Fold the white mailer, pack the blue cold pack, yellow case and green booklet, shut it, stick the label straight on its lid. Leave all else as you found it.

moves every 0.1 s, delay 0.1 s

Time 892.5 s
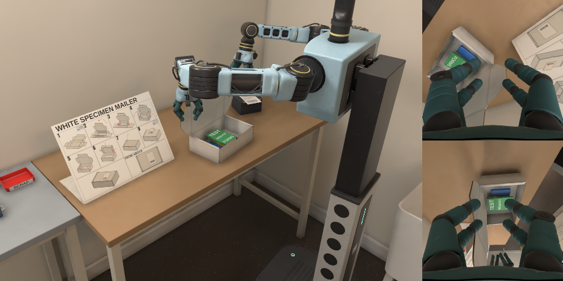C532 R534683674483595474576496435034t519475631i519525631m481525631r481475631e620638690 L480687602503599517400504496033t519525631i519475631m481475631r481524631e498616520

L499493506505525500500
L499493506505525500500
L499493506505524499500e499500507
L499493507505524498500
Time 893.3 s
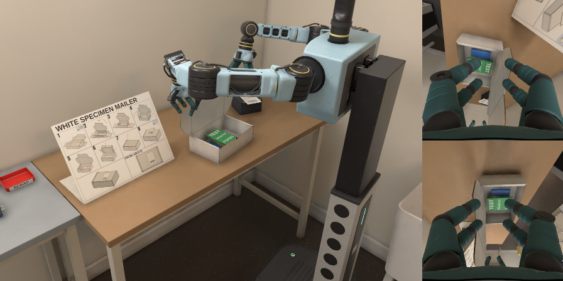C532 R534682674483595474578496437034t519475631i519525631m481525631r481475631e620638690 L479683607517596522414504551034t519525631i519475631m481475631r481524631e497618524

hold
L501499500501503500500
hold
hold
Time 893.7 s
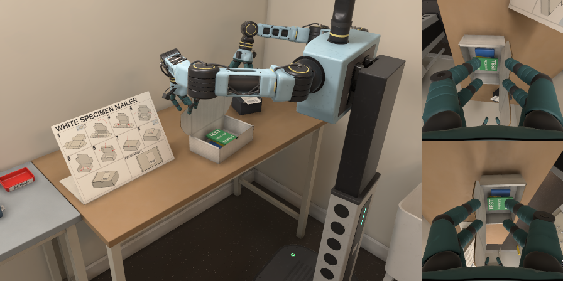C532 R534682674483595474578496437034t519475631i519525631m481525631r481475631e620638690 L479682608522595522423503563034t519525631i519475631m481475631r481524631e497619526

hold
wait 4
R491502504501500501500 L495501508501500501500
R482505508502500502500i500499500m500499500r500501500 L490504516502500502500t500499500m500501500
R476510509502500502500t500504499i500494499m500493499r500506499 L487510522502500503500t500495499i500506499m500506499r500494499
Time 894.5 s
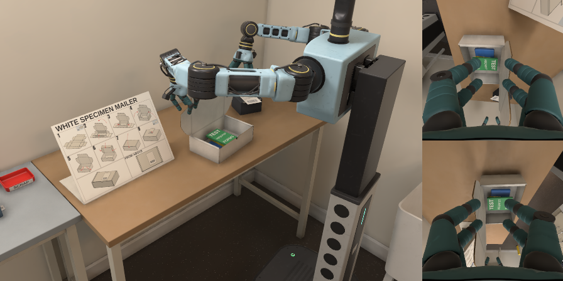C532 R533682675483595474578497437034t519475631i519525631m481525631r481475631e619639690 L479682608522595522423503563034t519525631i519475631m481475631r481524631e497619526

R477515508502500502500t500505500i500496500m500495500r500504500 L488515522t500495500i500504500m500504500r500496500
R483520502t500505500i500496500r500504500 L494520517501499502500t500498500i500504500e499508522
R489523498t500509498i500486496m500486496r500514496 L500522511t500490497i500514496m500515496r500486496e500507515
R495522494t500504500i500496500m500496500r500503500 L505522506t500495500i500503501m500504501r500497501
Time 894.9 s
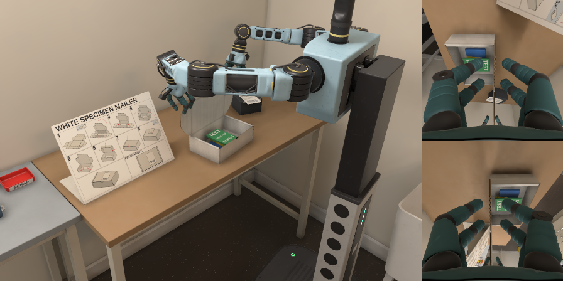C532 R525687678481595475578499437026t519479631i519521631m481520631r481479631e612640687 L474687616520595523423501563026t519521631i519479631m481479631r481521631e496621534

R497519494t500504501i500497501m500497501r500503501 L506519504501500501500i500503501m500504501r500497501
R499513496t500502501i500500502m500501502r500500502 L504513502t500498502i500500502m500500502r500500502
Rt500506498i500490497m500490497r500510497 Lt500492497i500514495m500514495r500486495
Rt500516493i500475488m500474488r500525488 Lt500498500i500502500m500501500r500498500
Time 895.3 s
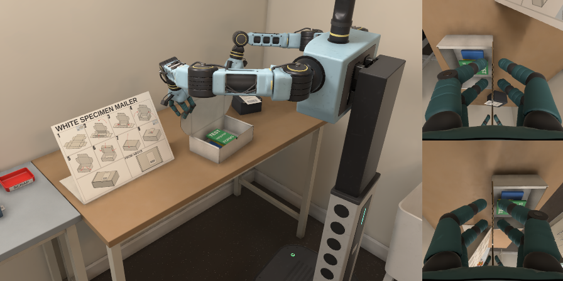C532 R523694676481595476578500437015t519485631i519516631m481515631r481484631e611642685 L475693617519595524422499563015t519516631i519484631m481485631r481516631e496623536

Rt500503499i500496498m500495498r500504498 Lt500494498i500509497m500510497r500491497
Rt500507497i500490495m500490495r500511495 Lt500489495i500516492m500517491r500483492
Rt500514493i500479488m500478486r500523486 Lt500479488i500529481m500530480r500471481
Rt500520489i500471481m500470479r500531479 Lt500479488i500530479m500531477r500468478
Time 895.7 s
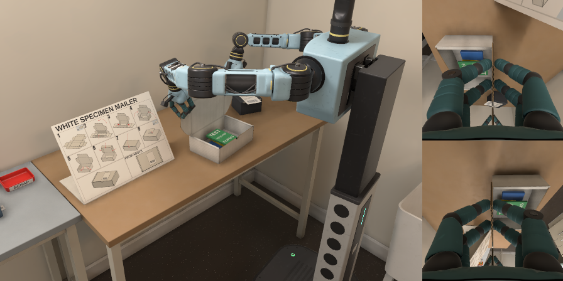C532 R523694676481595476578500437000t519491629i519507628m481507628r481492628e611642685 L475694618519595524423499563000t519509629i519493628m481493629r481508629e496624536

R502499499500501500500 L502499499500499500500
R504499497500507501500i500473481 L504499498500493500500t500481489m500530478r500470478
R505499495500514501500 L506499497500486500500
R507499494500520500500e511499505 L508499496500480500500
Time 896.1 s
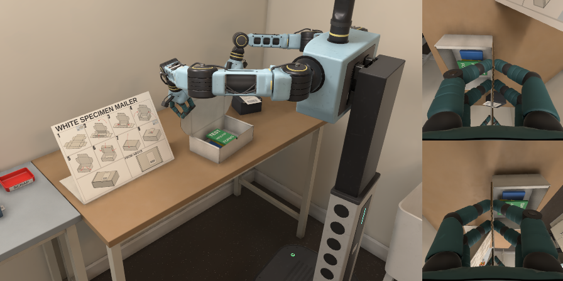C532 R523694676479595477575500434000t519493628i519505627m481506628r481493628e611643685 L476694618518595525420499560000t519507628i519494628m481494628r481507628e496623536

R507498493500522500500 L509498495500478500500
R506499492500523500500 L510498496500477500500
R506499492500523500500 L509499496500477500500
R505500492500523500500 L509500497500477500500e501492492
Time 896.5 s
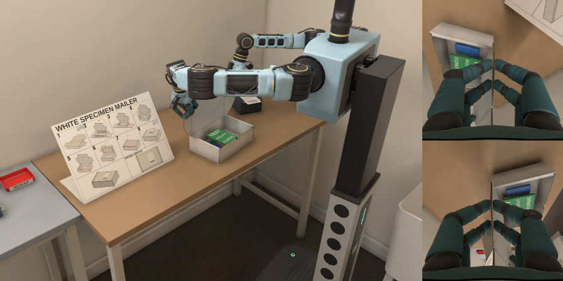C532 R525694674474595483556500417000t519493628i519505627m481506628r481493628e616642687 L478694616511595529408499539000t519507628i519495628m481494628r481507628e496622531

R505499492500523500500 L509499498501477500500
R504499491500523500500 L510499498500477500500
R504499491500523500500 L510499498500476499500
R503499491499523500500 L510499499500476499500
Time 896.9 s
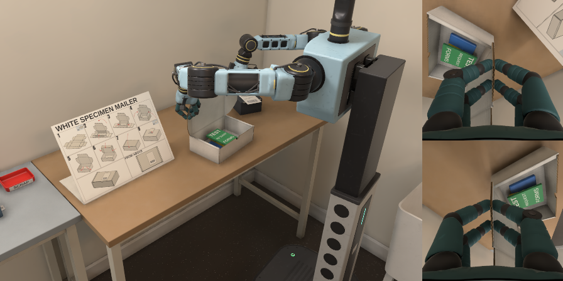C532 R526694672471595490533501406000t519492628i519505627m481506628r481493628e618643688 L480694616503595531401499513000t519507628i519495628m481494628r481507628e497620527

R502499491499523501500 L510499500501477500500
R502499491500523501500 L510499501501477500500
R502499490500523501500 L510499501501477500500
R502499490500523501500 L510499501501477500500e500494505
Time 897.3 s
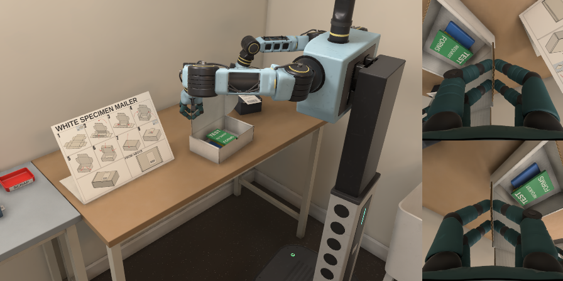C532 R527694669469595498507500400000t519493628i519505627m481506628r481493628e619644688 L483694616495595531401499487000t519507628i519495628m481494628r481507628e497618526

R501500490500523501500 L511500501501477501500
R501500489501523502500 L511500501502477501500
R502500489501523503500 L512501501503477502500
R503501488502523504500 L512501501504477502500
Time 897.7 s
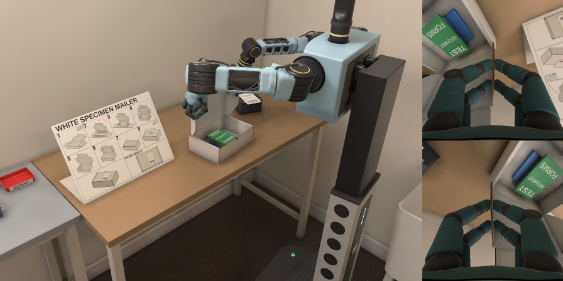C532 R527694666468595507481501402000t519493628i519505627m481506628r481493628e617645687 L486694616486594530408499461000t519507628i519495628m481494628r481507628e497616527

R503502487502522505500 L513502500505478503500
R504502487503522507500 L514503499506478504500
R504503486503521508500e495506495 L514503498506478505500
R505503486504521509500 L515504498508479506500
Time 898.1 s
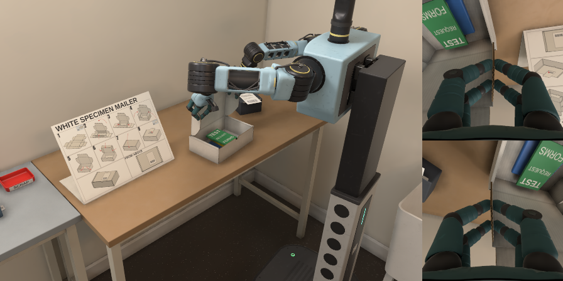C532 R528695663466592518457501410000t519493628i519505627m481506628r481493628e616648685 L489695616475592530421498439000t519507628i519495628m481494628r481507628e497617528

R506505486504520510500 L515505498509480506500
R507506486505520511500 L516506497510481507500
R508507485506518512500 L516507496511482508500
R510510485507515514500 L517510494513485510500e499514507
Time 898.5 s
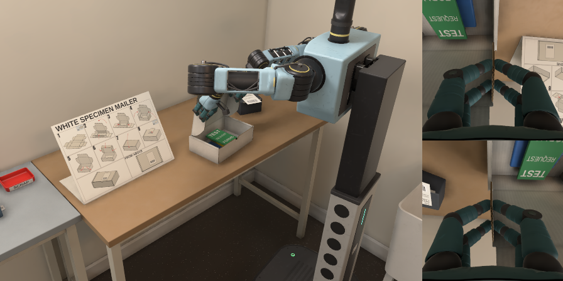C532 R529697659462587531437500422000t519493628i519505627m481506628r481493628e615651683 L494697615462587531436500423000t519507628i519495628m481494628r481507628e496619530

R512512485509512517500 L517513493515488512500
R514515486510508518500 L517515491516492514500
R514517486512505519500 L517517490516494516500
R514519487513503519500 L516519489516497517500
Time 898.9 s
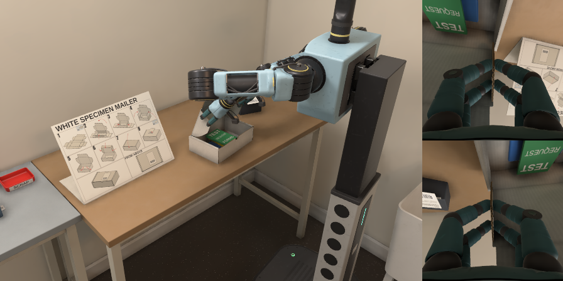C532 R533700654452575545428495431000t519493628i519505627m481506628r481494628e616656681 L499701613446575538447505415000t519507628i519495628m481494628r481507628e496624531

R514521488514501519500 L515520490515499517500
R514522489514500518500 L514522490515500518500e508543502
R513524490514500518500 L513523490515500518500e512548501
R512525491515499518500 L512524490514500519500e515551497
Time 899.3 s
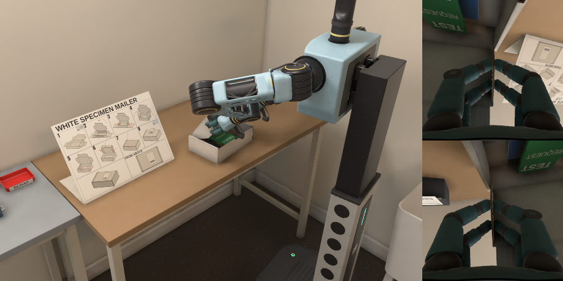C532 R537707651439556556428490431000t519493628i519505627m481506628r481493628e619663678 L503707610433556548447509416000t519507628i519495628m481494628r481507628e497635533

R511524492515499516500 L511523491513501518500e516545499
R508517495511498511500 L508516494509501514500e513533499
R505510497506499506500 Lt500482490i500528480m500531477r500470478e507517500
L503502499502501503500
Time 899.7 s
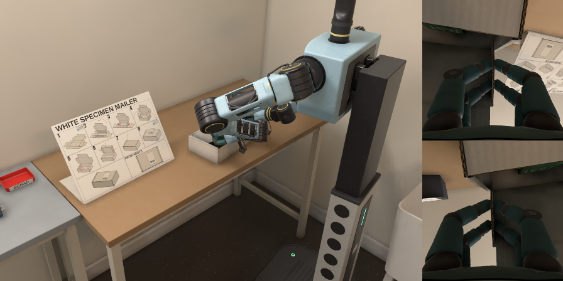C532 R539713648431536562431489429000t519493628i519505627m481506628r481493628e620668673 L505713607425536555445511417000t519507628i519495628m481494628r481507628e502650532

hold
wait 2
Lt500491496i500515492m500517491r500483491
Lt500499500i500500499m500499500r500499500
Ri500474482m500471479 Lt500502500i500498500m500498500r500502500
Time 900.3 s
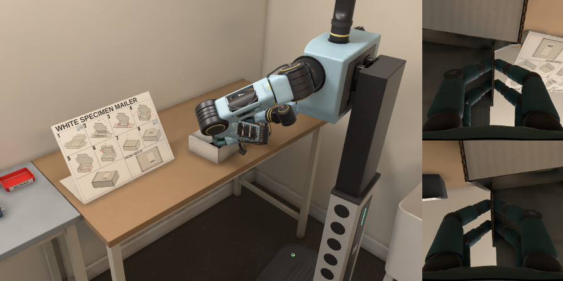C532 R539713648430535563431489429000t519493628i519505627m481506628r481493628e620669672 L506714607425534556444511418000t519508628i519494628m481494629r481507629e503652532

L501499500t500504500i500496500m500496500r500504500
Lt500507500i500493501m500492500r500507500
Lt500509501i500491502m500491501r500509501
Lt500509502i500492502m500492502
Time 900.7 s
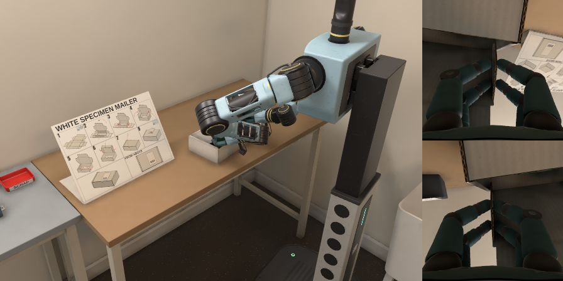C532 R539713648430535562431489429000t519493628i519505627m481506628r481494628e620669672 L506714607425534556444511418009t519514629i519489629m481488629r481513629e503652532

Lt500507502i500494502m500495502
L502499497498502502500t500505501m500497501r500502501
L505497492494505505500t500499501e500499488
L509495487492508507500t500497500i500498501e502500480
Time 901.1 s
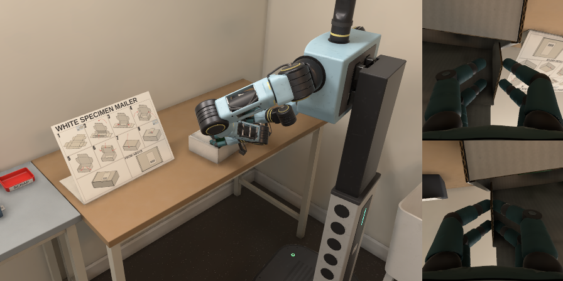C532 R540714648430535563431489429000t519493628i519505627m481506628r481494628e620669672 L506713607425534557443510418024t519523631i519482631m481482631r481519630e503652532

L514493483492508506500m500499500e504502474
L517491481494507505500e505503473
L519490481495505504500e506505474
L512492478497503504500e506502473
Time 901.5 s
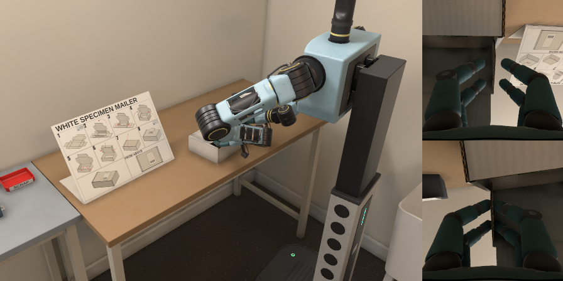C532 R540714648430535563431489429000t519493628i519505627m481506628r481494628e620669672 L510711602428534560436499423022t519520631i519481631m481481631r481519631e504652524

L499495472499500503500e506496469
L481496469499498502500t500504500i500496500m500496500r500504500e505486463
L464496469498497499500e504474458
L450493481495497495500t500503500e501465462
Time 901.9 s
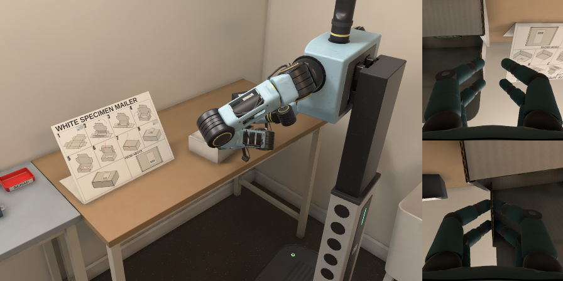C532 R540714648430535563431489429000t519493628i519505627m481506628r481494628e620669672 L509709593427534559436495424025t519521631i519480631m481480631r481520631e505651514

L442489499491498490500e498462474
L446484513488498486500t500510500i500489500m500489500r500511500
L457479518486498483500
L472475516485498481500
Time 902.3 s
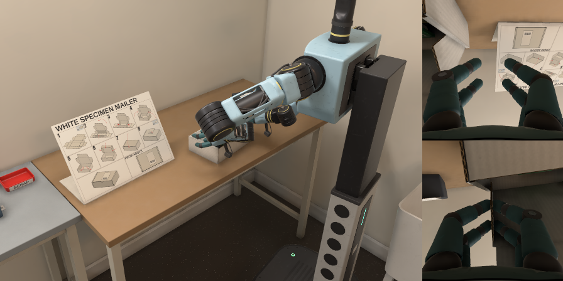C532 R539714648430535563431489429000t519493628i519505627m481506628r481494628e620669672 L490707592430548553437494423037t519527631i519474632m481474631r481526631e505640504

L485472512485498481500
L494471508485499481500
L499472506485499481500
L502472505484499481500
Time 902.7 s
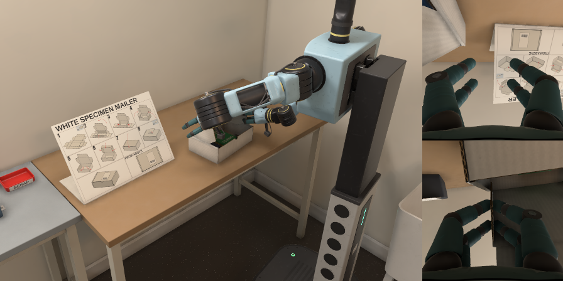C532 R540714648430535563431489429000t519493628i519505627m481506628r481494628e620669672 L485698596441569542437494422049t519533631i519467631m481467631r481533631e503631504

L503473506484498481500
L506475510484498481500t500503500i500497500m500497500r500503500
Re500500500 L509479516485498481500e487480535
L517484527486499481500r500503500
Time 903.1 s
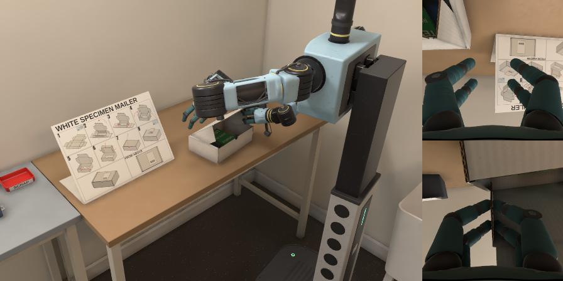C532 R540714648430535563431489429000t519493628i519505627m481506628r481493628e620669672 L486690598457586527437493423052t519534631i519466631m481466631r481534631e501624508

L527491540487499481500
L535498551488499481500
L539502557489499481500
L538504556491499482500
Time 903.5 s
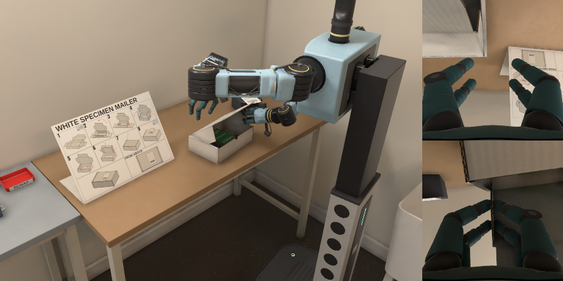C532 R539714648430535563431489429000t519493628i519505627m481506628r481494628e620669672 L494688611477596513437495423055t519536631i519465631m481465631r481536631e497620526

L536506550492500484500e507506564
L530508539494500488500e508507551
L524513527496500492500e508507536
Rt500509496i500486493m500484491r500516491 L518516516
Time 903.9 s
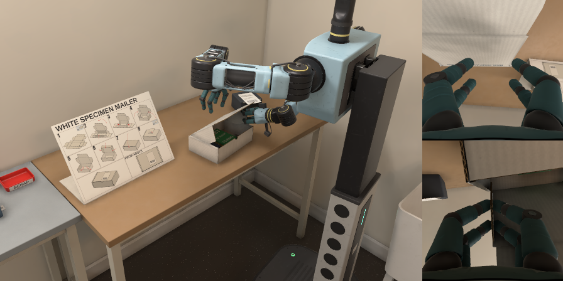C532 R540714648430535562431489429000t519493628i519505627m481506628r481494628e620669672 L506690626494600503437498423055t519536631i519465631m481465631r481536631e498622548

Rt500501500i500501500m500499500r500499500 L514520508500500498500
R504499499502498499500t500498500i500502500m500502500r500498500 L512521503
R509497498506494496500t500496500i500504500m500504500r500496500 L511523501
R515495495508492494500t500496500i500503500r500496500 L509518501
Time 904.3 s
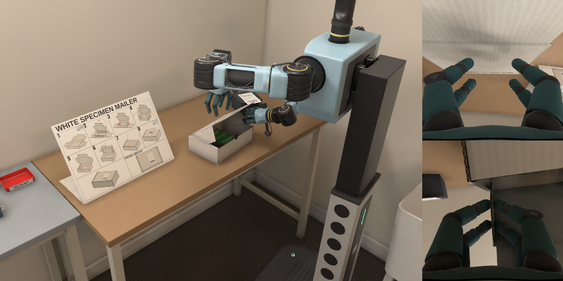C532 R540713648430535562431490428001t519490629i519507628m481509629r481491628e620669673 L510696630497600502437499423055t519536631i519465631m481465631r481536631e500625555

R520492491508492493500i500503500r500497500e505492509
R522491487507493495500i500503500m500503500e504494506 L504504499
R522490486505495496500t500497501i500505501m500505501r500496501e503496504
R524492493504497498500t500496501i500507502m500506502r500495502
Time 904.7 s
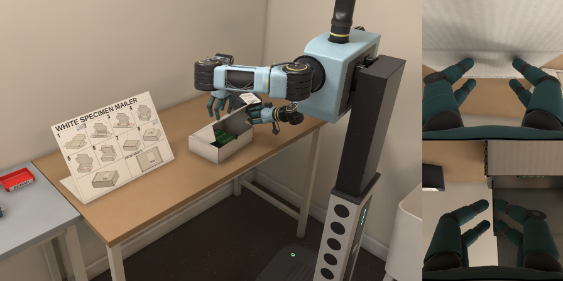C532 R546711645427535558438501421008t519487629i519511628m481512629r481488628e622667675 L512700630497600502437499423056t518537631i519465631m481465631r481536631e500627556

R526495507503500500500t500495502i500506503m500506502r500494502
R527498523501500500500t500485502i500516503m500515502r500484502
R526499537497499499500t500479501i500522501m500522501r500478501
R517499541492496496500 L504505498
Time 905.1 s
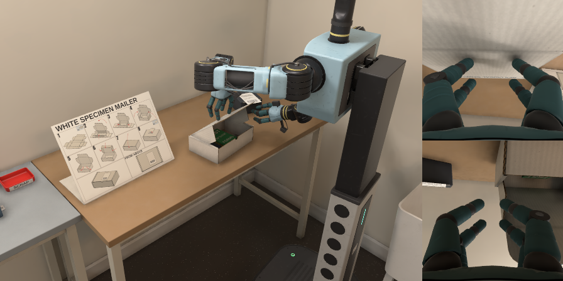C532 R554710648426534558439504421028t519477631i519521631m481522631r481478631e627665678 L512700630497600502437500423055t518536631i519464631m481465631r481536631e500627556

R505499538487493494500t500489500i500513500e536458528 L509513494
R493499531483491492500r500494500e530456524 L513522490
R486498527482489492500e526458519 L514527488
R483498525481489491500e524461515 L513529488i500499500
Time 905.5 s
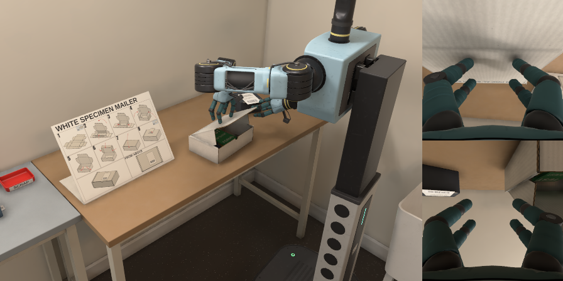C532 R556710660425547546446496416059t519462631i519537631m481537631r481463631e639653687 L515705628497600502437499423056t518536631i519465631m481465631r481536631e500628555

R483498525481488491500e520465510 L511530490
R483498524481488491500e515467508 L510531491
R482498523481488492500 L508532493
R479497520482487493500 L505527495
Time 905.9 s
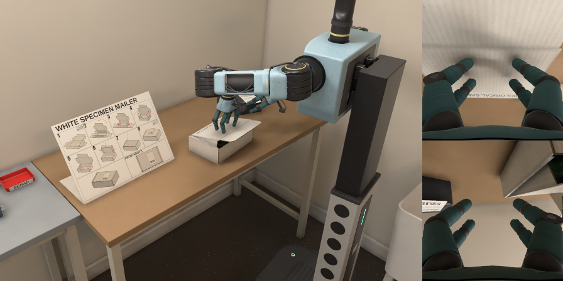C532 R550711668426562525456483412060t519462631i519538631m481538631r481462631e646641691 L518715625497600502437500423056t518536631i519464631m481465631r481536631e500633555

R475496515482485495500 L503517497
R471494508484483498500 L501507498500500500500
R467492500485482501500
R464491493487481504500
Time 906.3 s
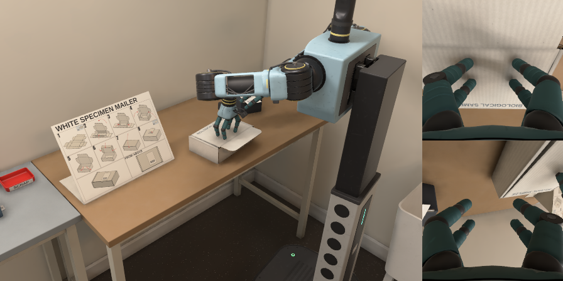C532 R542710673427569499470467410060t519462631i519538631m481538631r481462631e645632693 L519720625497600502437500423056t519536631i519464631m481465631r481536631e501636555

R463491490488481505500
R463492489488481505500
R462492489488480505500
R460495483490482505500e443492486
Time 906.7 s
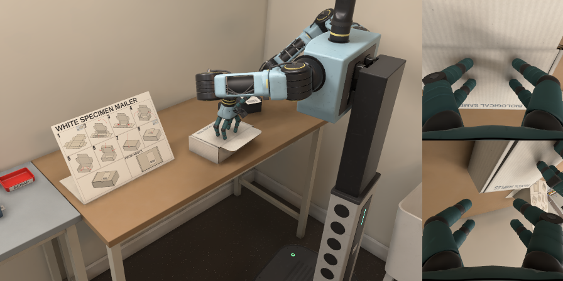C532 R529707670427562473492453412060t519462631i519538631m481538631r481462631e630624694 L519720625497600502437500422056t519536631i519464631m481465631r481536631e501636555

R458499473492485504500e451510484 Li500499499e500501500
R461505465494490503500e460521484
R468507465e469522486
R479506472e481516490 Li500501500
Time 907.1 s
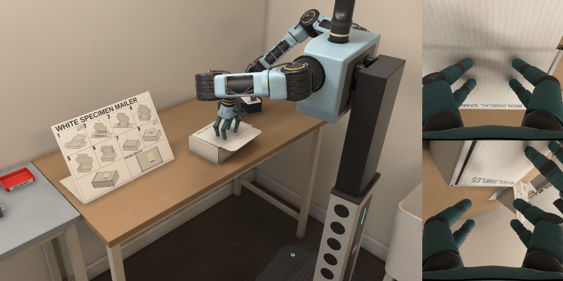C532 R516707662430556456508445417060t519462631i519538631m481538631r481462631e612623689 L519720624497600502437500423056t519536631i519463630m481465631r481536631e501636555

R489504483 Li500501501
L501500499
R500500497500500500500 Lt500501500
hold
